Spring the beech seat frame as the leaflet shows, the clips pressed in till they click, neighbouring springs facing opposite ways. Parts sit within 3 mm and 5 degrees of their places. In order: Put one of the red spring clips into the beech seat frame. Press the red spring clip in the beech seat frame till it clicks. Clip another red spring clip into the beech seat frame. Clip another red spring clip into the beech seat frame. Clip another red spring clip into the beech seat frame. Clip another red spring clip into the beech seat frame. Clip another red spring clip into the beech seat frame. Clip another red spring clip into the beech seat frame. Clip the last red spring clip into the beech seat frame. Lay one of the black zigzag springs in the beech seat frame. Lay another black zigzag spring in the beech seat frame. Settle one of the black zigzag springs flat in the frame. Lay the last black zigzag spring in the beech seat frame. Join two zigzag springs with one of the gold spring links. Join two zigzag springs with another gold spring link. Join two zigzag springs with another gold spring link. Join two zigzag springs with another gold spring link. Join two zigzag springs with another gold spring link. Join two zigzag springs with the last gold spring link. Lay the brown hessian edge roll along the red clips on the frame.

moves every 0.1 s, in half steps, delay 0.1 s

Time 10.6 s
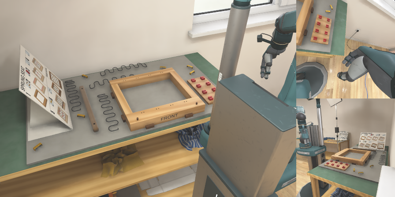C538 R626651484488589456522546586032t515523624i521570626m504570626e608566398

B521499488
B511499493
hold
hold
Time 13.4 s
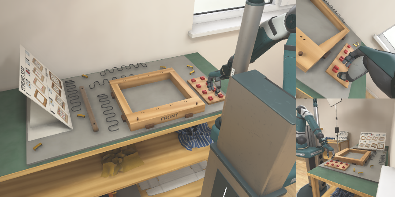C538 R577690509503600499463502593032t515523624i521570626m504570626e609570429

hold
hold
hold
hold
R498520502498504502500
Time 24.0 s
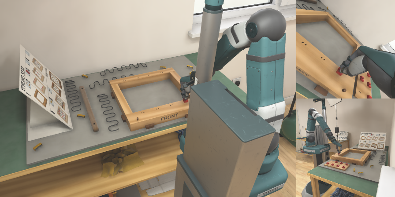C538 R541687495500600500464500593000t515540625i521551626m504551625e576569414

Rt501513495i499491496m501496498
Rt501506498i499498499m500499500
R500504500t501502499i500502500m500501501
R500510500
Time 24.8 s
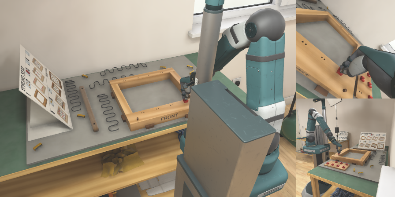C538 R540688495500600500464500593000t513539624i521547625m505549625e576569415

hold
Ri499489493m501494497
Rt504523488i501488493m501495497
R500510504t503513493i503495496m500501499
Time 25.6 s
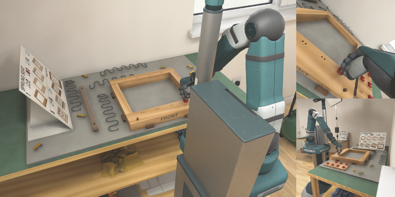C538 R541688495500600500464500593014t513532623i522561625m503560625e576570415

R498478504t501493500i500509500m501508499
R491468520t501499500i499503500m502502499
R482470543t501501501m501499500
R472484572t501502501i500498500
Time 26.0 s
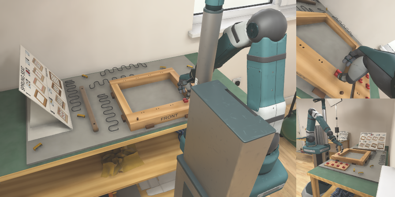C538 R539684498500600500464500593037t514520623i522573626m504572625e576569414

R466500588i500498500
R465510594
R466510590
R474506571t500501500
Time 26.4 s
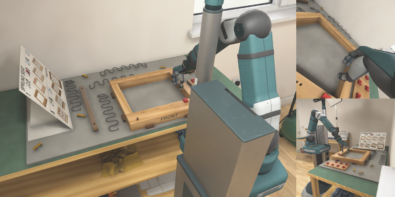C538 R532684517500600499464501593034t515522624i522571626m504571626e571575428

R480504549i499499500
R489502525
R496502508
hold
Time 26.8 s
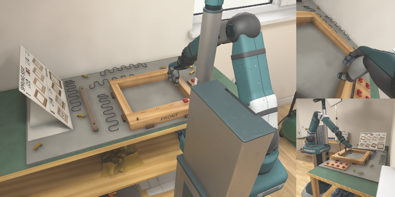C538 R529685524500600500464500593033t515523624i521570626m504571626e569578433

hold
B504500500
B516500500
B532500500
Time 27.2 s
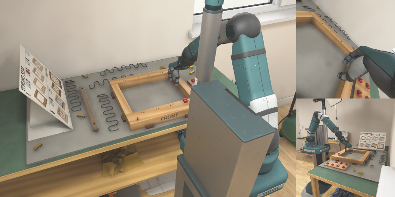C538 R530685524500600500464500593033t515523624i521570626m504571626e569578433

B546500500
B555500500
B557500500
B552500500
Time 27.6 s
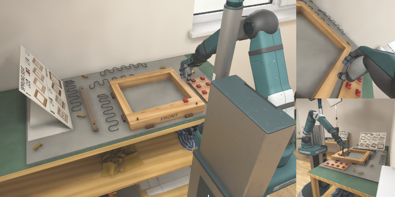C538 R548685532500600500464500593033t515523624i521570626m504571626e584578440

B541500500
B526500500
hold
hold
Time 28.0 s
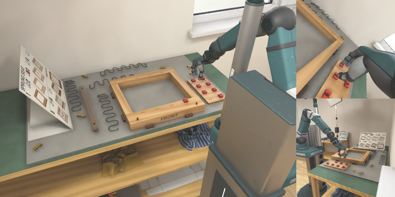C538 R562685537499600500464500593033t515523624i521570626m504571626e600578446

hold
hold
hold
hold
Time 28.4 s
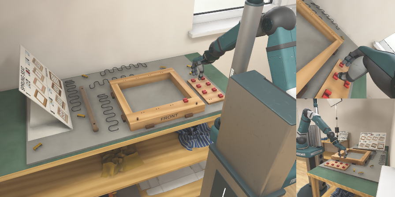C538 R562685537500600500464500593033t515523624i521570626m504571626e601578446

R504518500
R510538502500502500500
R512552501
R510554500
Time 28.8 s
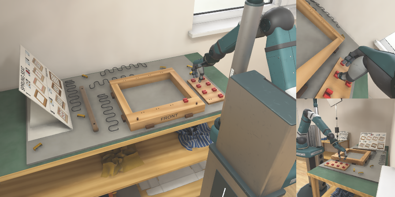C538 R563690537500600500465500594033t515523624i521570626m504571626e600579448

R506548500
R502538500500500500500
R500520500
hold
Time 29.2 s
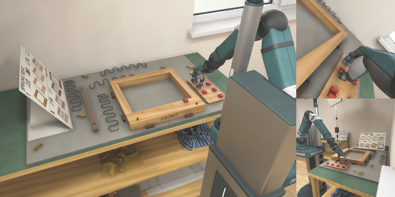C538 R564699537500600500465500594033t515523624i521570626m504571626e599583453

hold
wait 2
R502500500
R504500498500498498500
hold
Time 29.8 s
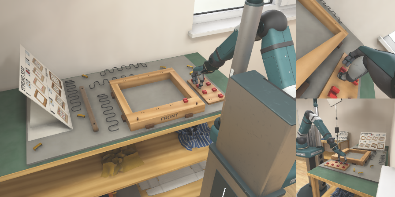C538 R564699537500600500465500594033t515523624i521570626m504571626e599583454

hold
hold
Rt500505500i500493500m500495500
hold
Ri500493499m500494500
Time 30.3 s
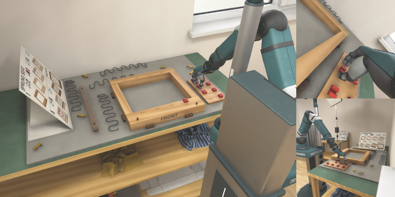C538 R564699537501600500464500593031t515523624i521569626m504570626e599583454

Rt500504500m500495500
Rt500501500i500497500m500499500
Rt501505499i500495499m500499499
Rt501511497i500492498m500498498
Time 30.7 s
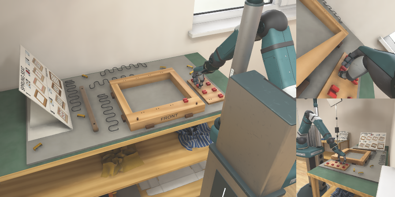C538 R564699537501600500464500593021t515527625i521562625m504564626e599583454

Rt502515496i500491497m500496498
hold
Rt501514496i499490496m500497499
R500490502
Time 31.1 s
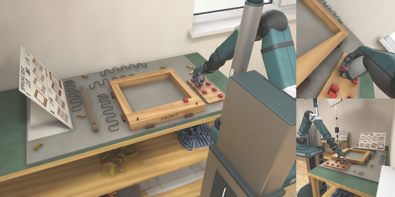C538 R564699537501600500464500593016t515530624i522560625m504562624e599583453

R500474502i499490497
R498452506t502514496
R495434514
R484440537
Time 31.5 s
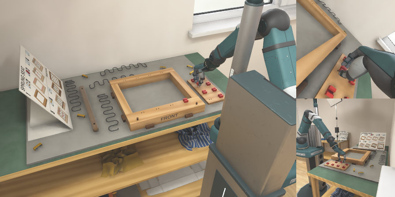C538 R564694538501600500464500593016t514530624i521560625m504562624e600581451

R472462572t502512497i499491497m500498500
R463484596t502511497
R459492606t502510497
R459492602i500492497
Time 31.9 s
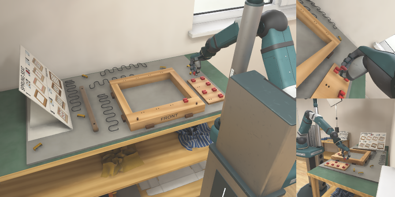C538 R559685550501600499464501593016t514530624i521560625m504562624e598585455

R461492600t502509498i500493498
R466494588t502508498m500499499
R473496567
R484496541
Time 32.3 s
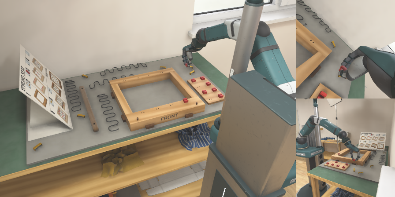C538 R551684570501600499464501593016t515530624i521560625m504561624e593599468

R493498518t501507498m500499500
Rt501508498
hold
R500498500502500500500
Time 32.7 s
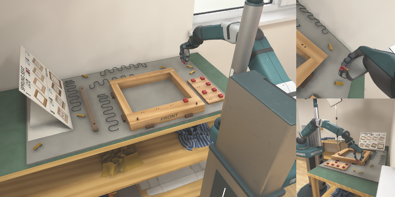C538 R549683576501600499464501593016t515529624i521560625m504562624e592604472

B496500500
B483500500
B467500500
B454500500
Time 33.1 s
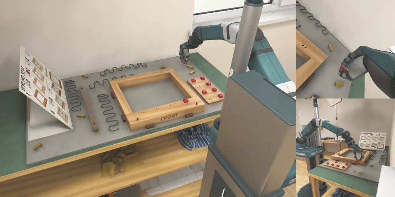C538 R548683575500600500464500593016t515530624i521560625m504562624e590604470

B450500499
B455500499
B467500499
B484500500
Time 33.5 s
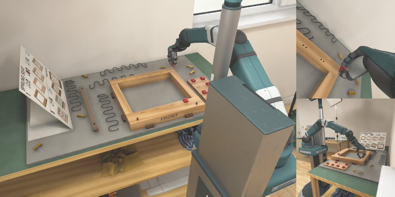C538 R529683568501600500464500593016t515530624i521560625m504562624e572604463

hold
hold
hold
hold
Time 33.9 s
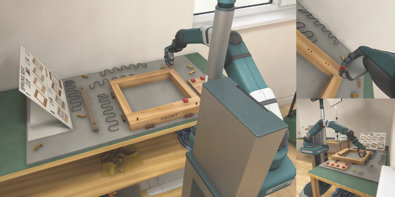C538 R527683567501600500464500593016t515530624i521560625m504562624e569604462

hold
hold
R476510491502502506500
R453520484507504512500
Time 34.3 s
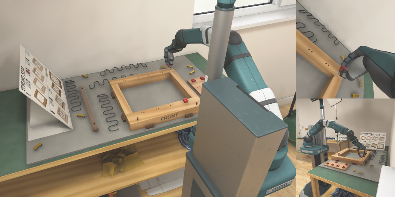C538 R526683567501600500464500593016t515530624i521560625m504562624e569604462

R447524481507504514500
R455518484507502512500
R473510489t501507499i500494498m500498499
hold
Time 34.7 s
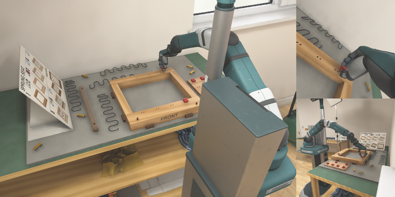C538 R517687564493600504467493594016t515530624i521560625m504562624e566603460

R498500498
hold
Rt502507498
Rt502506499i499495499m500499500
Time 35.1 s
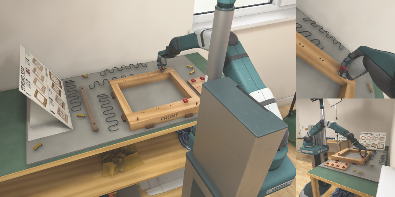C538 R515688563492600505467493594016t515529624i521560625m504561624e565603460

R500500500
hold
Rt501505499i500496499
Rt500503499i500497499m501500500
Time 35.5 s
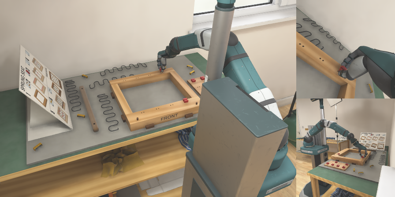C538 R515688563492600505467493594017t515529625i521560626m504561624e565603460

Rt500502499i500498499m500501500
R500504500t500501499m500502500
R500508500502496498500t501502499
R500512500t501506499i500496499m500499500
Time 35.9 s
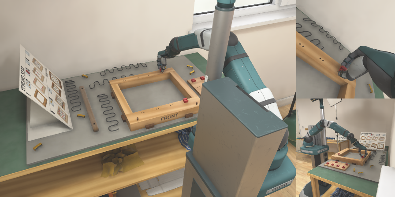C538 R515688563492600505467493594018t515528624i521560626m504562624e565604460

R500514498t501510498i500493498m500498500
Rt501515496i500490496m500496499
Rt501513497
R500504500i499491497m500496499
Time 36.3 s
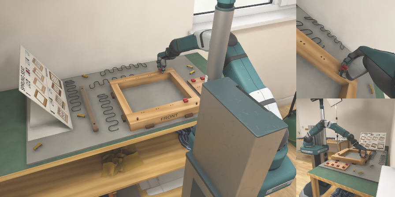C538 R515690563493600506465492593016t515530624i521559625m504562625e565604461

Rt502511497
Ri499492498m500497499
R500500498498504502500t502510498i499493498
R502496498498508506500t501508498m500498499
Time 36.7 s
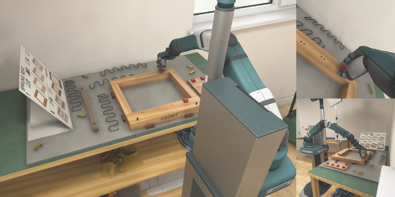C538 R515690563493600506465492593016t515530624i521559625m504562625e565604461

R502494498496510508500t501507498i500494498
R500492498496508506500t501507498
Rt501506499i500495499m500499500
R500498500
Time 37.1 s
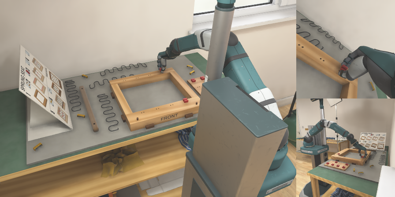C538 R515689563489599504471493595016t515529624i521559625m504562625e565603460

hold
Rt501506499
Rt501504499i500496498
Rt500503500i500497499m500499500
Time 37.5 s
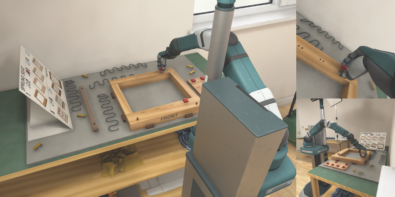C538 R515689563488599504471493595017t515529624i521560626m504562625e565603460

Rt500502500i500498499
Rm501500500
hold
Rt501502499i500499500
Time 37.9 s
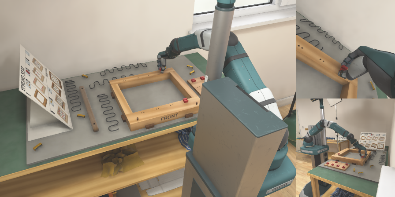C538 R515689563489599504471493595018t515528625i521560625m504562625e565603460

hold
R500504498502498500500m499500500
R498506498502496498500
R498510498t500504499i499497499
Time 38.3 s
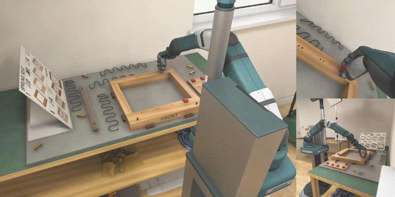C538 R515689563489599504471492595018t515528624i521560626m505562625e565603460

R500510498t500505499i499496498m500499499
Rt500505499
R500506500t500506499i500495499
Rt501509498i500493498m500498499
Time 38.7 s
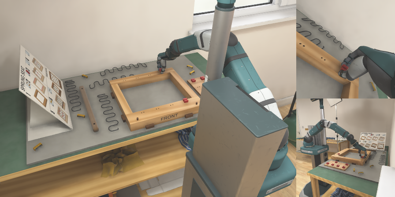C538 R515690562489599505469492595017t515529624i521560625m504562625e565604460

Rt501512497i500491497m500497499
R502502500t501511497i500492497
R500494498t501510498i500493498m500498500
R500488498500498498500
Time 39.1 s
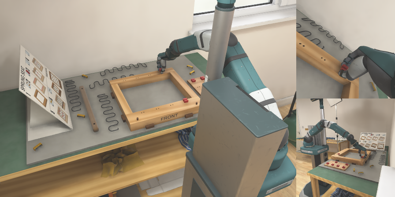C538 R515691563489599505470492595016t515529624i521559625m504562624e565604461

R500488498t501509498
Rt501508498i499494498
Rt501506499i499495499m500499500
Rt500504499i499496499
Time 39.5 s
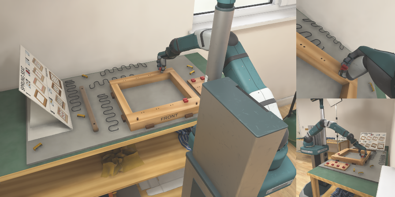C538 R515689562490599505469492595016t515530624i522560626m504562625e565603460

Rt500503499i500497499
Rt500502500m500500499
Ri500498499
Rt501502500
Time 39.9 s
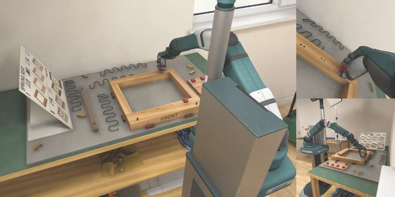C538 R515689562490599505469493595018t515528624i521560626m504562625e565603460

Rt501503499
hold
Rt501504499i500497499
R500500500498502502500t501506499i500496499m500499500
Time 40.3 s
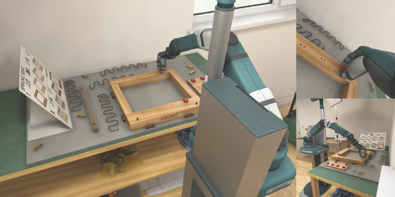C538 R515689562490599505469493595018t515528625i521560625m504563625e565603460

R500504500496504502500t501509498i499494498m500498500
R500506500496506502500t501509498
R502506500496506502500i499493498m500497499
R502508500498504502500t501507498i500494498
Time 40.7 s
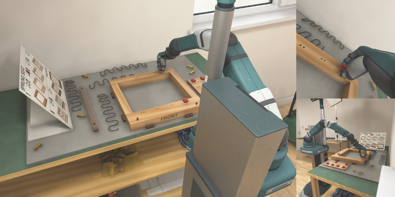C538 R515690562489599503471494595017t515529624i521560625m504562625e565604460

R500510500498502502500m500498499
Rt501506499i500495499m500499500
R500506498
Rt501507499i500495499
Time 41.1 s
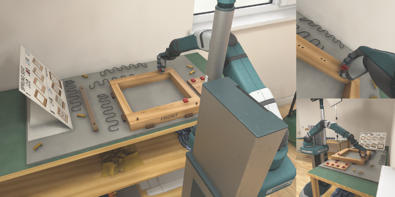C538 R515691562488599502473495596016t515529624i521559625m504562625e565605461

hold
R500504500t500504499i500496499
R500496500502496498500t500503499i500497499
R500488500506494496500t500502499
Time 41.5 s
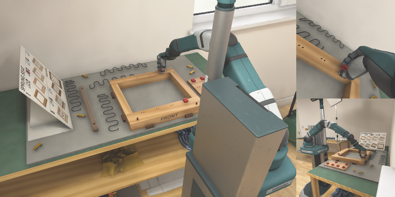C538 R515691562488599502473495596017t515529624i521560626m504562625e565604461

R498488500506494498500m501500500
Ri499498500
R500498500t501505499i499498499
Rt501506499i499496499m500499500
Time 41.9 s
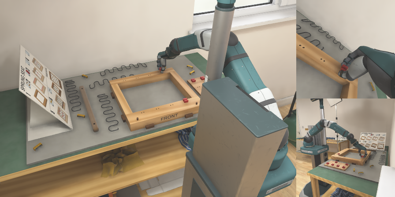C538 R515689562489599504470492595018t515528624i521559626m504562625e565603460

hold
Rt501506499m500498499
Rt501505499
Rt501504499
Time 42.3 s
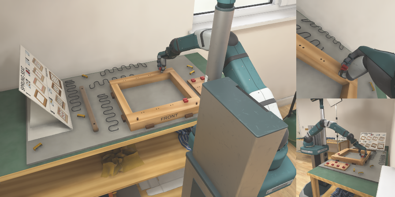C538 R515689563489599504470492595017t515529624i521560626m504562625e565603460

Ri500497499m500499500
Rt500503500
hold
R500506498
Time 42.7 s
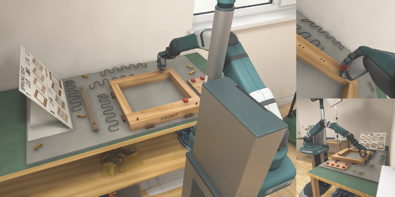C538 R515689563489599504470493595017t515528624i521560626m505562625e565603460

R502512500502502502500m500500499
R502516500t501503499i500498499
R502512500
R500510500t500502499
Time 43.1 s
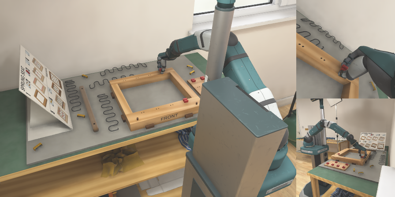C538 R515691563488599505471491595018t515528625i521559626m505562625e565604460

Rt500504499
Rt501508498i500495499m500498500
Rt501512497i500493498m500497500
R500504500t501513497i500492498
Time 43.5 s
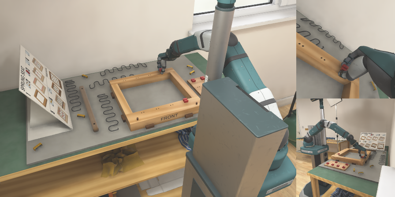C538 R515691563488599505471491595018t515528624i521559625m505562624e565604461

R500496500498502500500t501512497
R500486498496502500500t501510498i499494498m500499499
Rt501508498i499495498
R500490498t501506499i499496498m500499499
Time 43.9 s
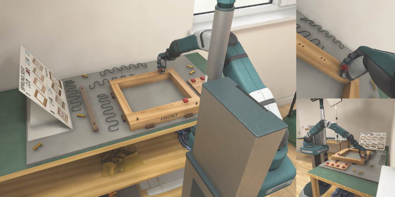C538 R515690562488599504471493596016t515529624i521559626m505561625e565604460

Rt500505499i500496499m500499500
hold
Rt501507499i500495499
Rt501506499
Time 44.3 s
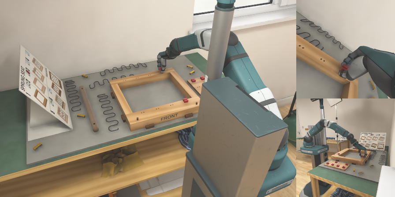C538 R515689562488599504472493596017t515529624i521560626m505562625e565603460

Rt501505499i500496498
Rt501504499
Rt500503499i500497499m500500499
Ri500498500
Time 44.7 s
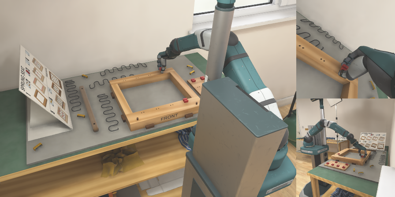C538 R515689562488599504471493596017t515529625i521559625m505562625e565603460

Rt501505499i499497500m500499500
R502504500500502502500t501507499i499495499m500498500
R504508500500504502500i499494498
R504510502500504504500t501506499i500495498
